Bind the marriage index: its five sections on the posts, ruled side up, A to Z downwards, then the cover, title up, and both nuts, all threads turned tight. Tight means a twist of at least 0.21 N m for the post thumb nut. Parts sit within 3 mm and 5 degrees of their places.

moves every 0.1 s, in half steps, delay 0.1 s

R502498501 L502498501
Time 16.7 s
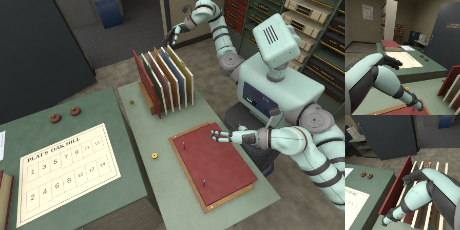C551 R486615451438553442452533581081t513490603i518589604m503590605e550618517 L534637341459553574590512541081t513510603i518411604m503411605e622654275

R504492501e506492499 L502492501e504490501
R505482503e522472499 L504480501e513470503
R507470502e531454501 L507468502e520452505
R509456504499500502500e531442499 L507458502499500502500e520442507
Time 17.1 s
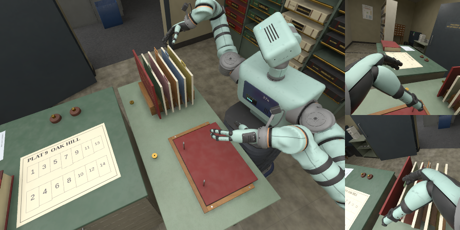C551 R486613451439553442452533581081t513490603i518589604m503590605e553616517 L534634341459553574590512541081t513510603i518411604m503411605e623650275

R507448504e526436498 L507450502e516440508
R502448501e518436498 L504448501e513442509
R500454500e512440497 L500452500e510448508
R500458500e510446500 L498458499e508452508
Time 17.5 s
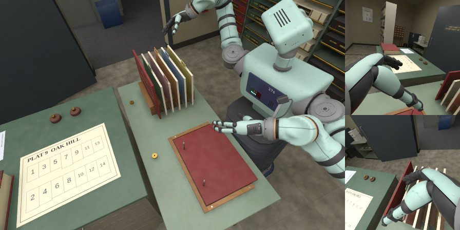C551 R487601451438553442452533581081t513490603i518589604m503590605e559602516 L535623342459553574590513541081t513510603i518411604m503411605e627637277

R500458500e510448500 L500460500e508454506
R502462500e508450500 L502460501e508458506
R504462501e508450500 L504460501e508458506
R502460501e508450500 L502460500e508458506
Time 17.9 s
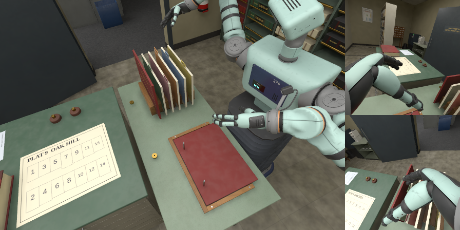C551 R487593451438553442452533581081t513490603i518589604m503590605e562590516 L535614342459553574590513541081t513510603i518411604m503411605e629626279

R502460501e506450499 L502462500e505458505
R500458500e506450499 L500460500e505456505
R500458500e508448498 L500460500e505456505
R500458500500500500500e508448498 L502460500e505456505
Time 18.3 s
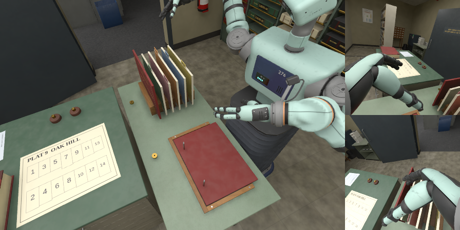C551 R487584451438553442452533581081t513490603i518589604m503590605e563579516 L534606341459553574590513541081t513510603i518411604m503411605e630616280

R502458500e509448496 L502460500e505456505
R502464500e510450498 L502464500502500500500e505458505
R502474500e510454500 L502474500e507464502
Re510470498 L500488500e504478501
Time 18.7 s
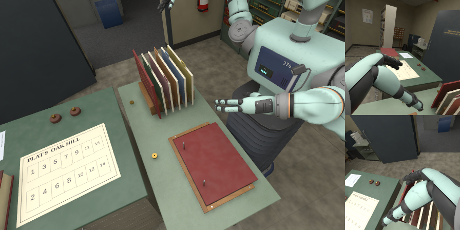C551 R487576451438553442452533581081t513490603i518589604m503590605e565567515 L534598341459553575590513541081t513510603i518411604m503411605e632607281

hold
hold
hold
R500494502
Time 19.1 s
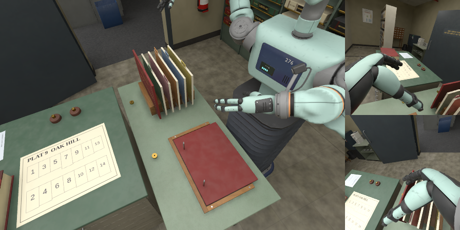C551 R486576451438553442452533581081t513490603i518589604m503590605e567563515 L534598341459552575590513541081t513510603i518411604m503411605e632604281

hold
R499500511497504497500
R484520537489520482500e488504501
R466552579477546465500e474510504
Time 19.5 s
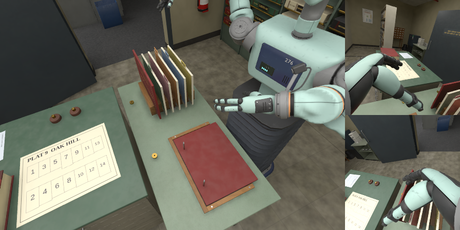C551 R485577453438554443456536582081t513490603i518589604m503590605e566563515 L534598341459552575590513541081t513510603i518411604m503411605e632604281

R457590618468572446500e463518509 L500496502500500498500
R466626644464596429500e451524510
R493650654467612417500e445530510
R525652644477616415500e447534509
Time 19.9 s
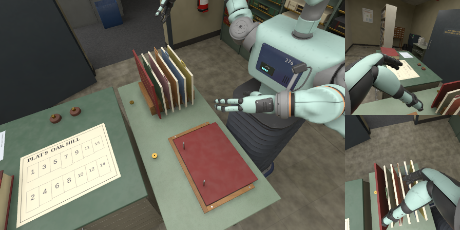C551 R478601480439571465529561574081t513489603i518589604m503590605e559568517 L534598341459553574591512541081t513510603i518411604m503411605e632604281

R553634621488612418500e450534506
R563602589499598428500e458530504
R556568558503574446500e467524502
R537536532504544466500e480516501
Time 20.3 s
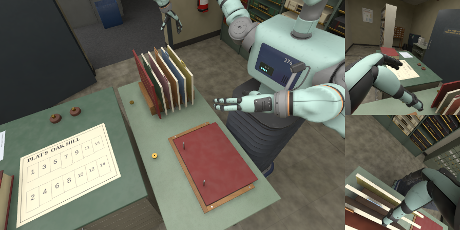C551 R488629505473596494595528517081t513489603i518589604m503590605e549575519 L534598341459553574591512541081t513510603i518411604m503411605e632604281

R519512512504518484500
hold
hold
hold
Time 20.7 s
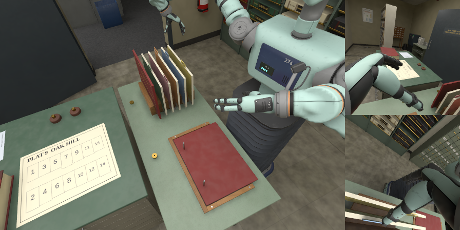C551 R492632508483599499598517504081t513489603i518589604m503590605e546577519 L534598341459553574591512541081t513510603i518411604m503411605e632604281

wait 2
R504496499
R506494499
hold
R504494501
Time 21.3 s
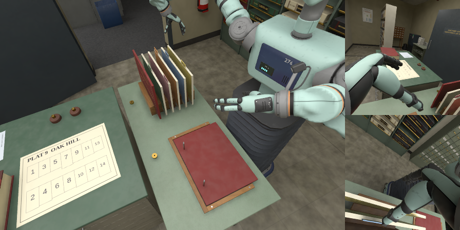C551 R492632508483599500598517504081t513489603i518589604m503590605e546577519 L534598341459553574591512541081t513510603i518411604m503411605e632604281

hold
hold
R504496499 B499500501
B496498510
B491494526
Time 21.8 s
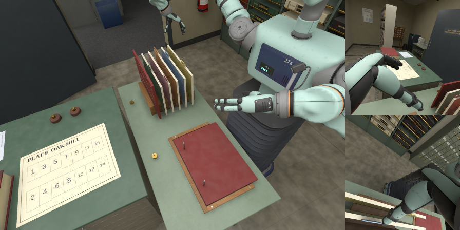C551 R492632508483599500598517504081t513489603i518589604m503590605e547576519 L534598341459553574590512541081t513510603i518411604m503411605e632604281

B485491542
B481488554
B478486562
B476486565
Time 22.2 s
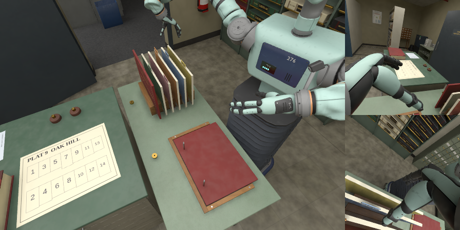C551 R485632499483599498597517516081t513489603i518589604m503590605e538576517 L546598338451553569585512551081t513510603i518411604m503411605e651604291

B477486562
R500498498500502500500 B481488555
B485490544
R498498492500500500500 B490494529
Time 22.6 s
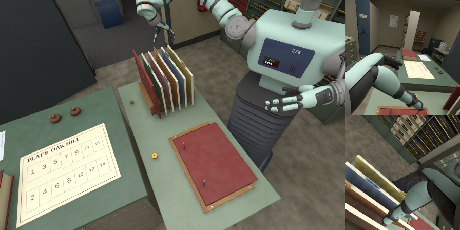C551 R476632486484598494593517533081t513489603i518589604m503590605e523576511 L566597339439553558574512566081t513510603i518411604m503411605e677604311

R499496494 B496498512
hold
hold
hold
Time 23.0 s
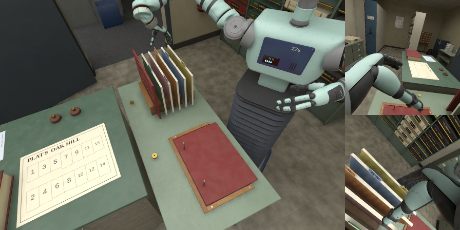C551 R473632480484598493591517538081t513489603i518589604m503590605e520576509 L571597339436553555570512570081t513510603i518411604m503411605e684604318

hold
hold
R503502505 L502498501501498498500
R505508503t500502501i500498501m500497500 L501504496505494495500t500498501i500502501m500503500
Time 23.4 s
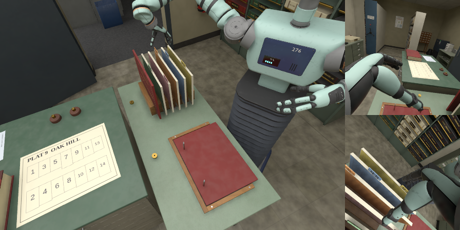C551 R473632480484598493591517538081t513489603i518589604m503590605e520576509 L571598339436553555570512570081t513510603i518411604m503411605e684604318

R506516500t500508501i500492501m500492500 L500510492510490489500t500492501i500508501m500508500
R506524500t500511501i500489501m500488500 L499512488513488485500t500489501i500511501m500512500
R507530502t500512500i500488500m500488500 L498516484516486482500t500487500i500512500m500512500
R507534504t500512500i500489500m500488500 L498518484519482479500t500488500i500511500m500512500
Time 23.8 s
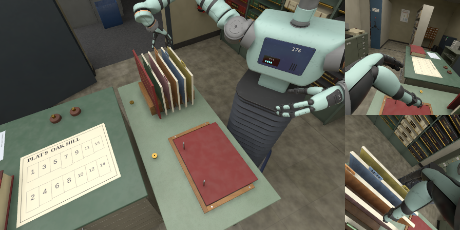C551 R473636481484599493591517538073t513496605i518581606m503583605e520577510 L570600337436554555566501575073t513503605i518419606m503418605e683602317

R507532504t500512500i500489500m500488500 L498520484519480477500t500488500i500511500m500512500
R507526504t500513500i500488500m500488500 L498520484519480477500t500486500i500512500m500512500
R505518503t500513500i500489500m500488500 L498520482519480477500t500497500i500508500m500508500
R504510501t500511500i500489500m500489500 L498520482519482477500t500489498i500506499m500503499
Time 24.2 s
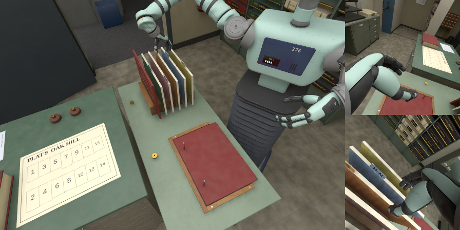C551 R474644481484599493591517538045t513510605i518568606m504568605e519578510 L569605333438557555553479582044t513489605i518432606m503432605e679598317

R504502501t500505500i500494500m500495500 L498520482519482479500t499500500i500502500m500502500
Rt500503500i500496500m500496500 L498520482519480479500t500497500i500503500m500503500
Rt500499500m500499500 L498520484519480477500t501492499i500507499m500504500
Rt500507498i500494498m500496499 L498520484519482477500t502475493i499517496m500509498
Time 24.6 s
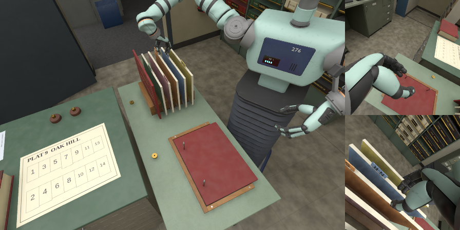C551 R474646481484599493591517538026t513520605i518558606m504559605e519578510 L568611329440558555535458584034t512484604i518438605m503437605e674595316

Rt500502500i500499500m500499500 L498520482517482477500t500497500i500502500m500501500
Rt500506499i500496499m500498499 L496520483517480477500t499507501i500495501
Rt501512497i500493498m500496499 L496520483519480477500t499513503
Rt500499500i500502500m500501500 L498522482519482479500
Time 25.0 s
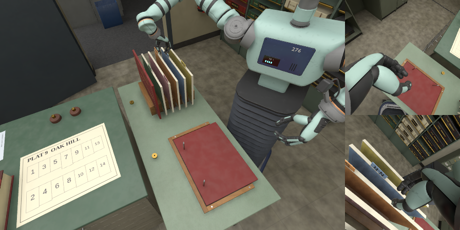C551 R474645481484598493591517538020t513523604i518555605m504556605e519578510 L566616325443561555514441580019t513475603i517445605m503441605e668593316

Rt500496501i500504501 L498522482519482479500
L498520482519480477500i500499500
L498520482519480477500
L498520482519482477500
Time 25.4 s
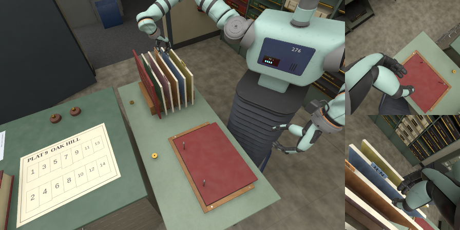C551 R474645481484598493591517538020t513524604i518556605m504557605e519578510 L565621321446562557491429569029t512481604i517440605m503440605e661591316

L498522482519482477500
L496522483518480479500
L498522482518480479500
L498520482519482477500
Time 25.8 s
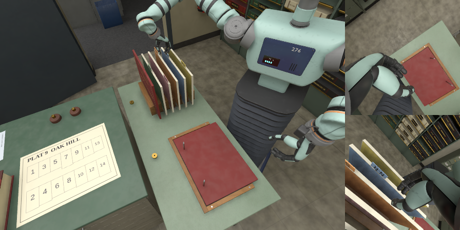C551 R474646481484598493591517538022t513523604i518556605m504557605e519578510 L564627316448562558469423555030t512482604i517440605m503440605e653590316

L498520482519482477500
L498522482519482479500
L498530482516484482500
L497540480515486484500
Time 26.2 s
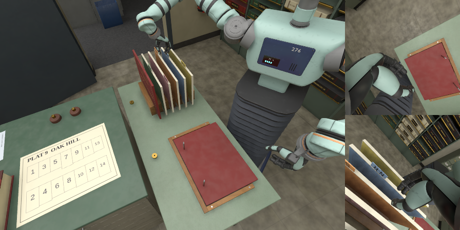C551 R474645481484598493591517538022t513523604i518556605m504557605e519578510 L563632312451562561449423537030t512482604i517440605m503440605e643590317

L497554480511488487500
L497566480506492492500
L497570480501496496500
L498566484
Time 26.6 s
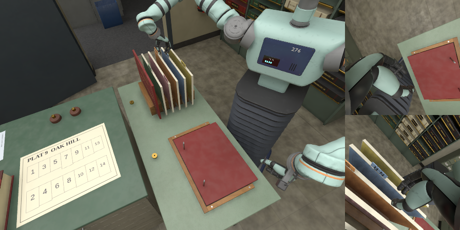C551 R474646481484598493591517538022t513523604i518556605m504557605e519578510 L561645308452561563438426525030t512482604i517440605m503440605e636597318

L500548490
L500530494
L501514498
L504502499
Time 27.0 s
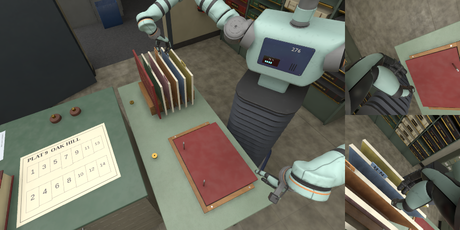C551 R474645481484598493591517538022t513523604i518556605m504557605e519578510 L560656305452562562437426525030t512482604i517440605m503440605e633604318

hold
hold
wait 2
R504498499 L506494500
hold
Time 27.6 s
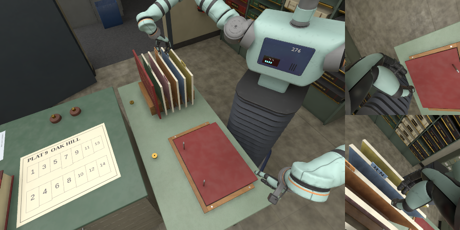C551 R474646481484598493591517538022t513523604i518556605m504557605e519578510 L560657305452562562437426525030t512482604i517440605m503440605e633604318

hold
R502506500500498498500
R502516500503498495500
R502532500504500491500
